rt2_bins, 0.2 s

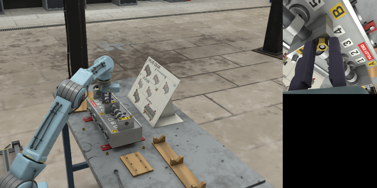R 541 383 183, -1 -1 -100, -93 38 1, 20. Base. Camera 83 -1005 922, 39 81 -43, 90 -43 1

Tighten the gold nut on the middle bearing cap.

0 127 125 128 128 128 206 183 128 128 128
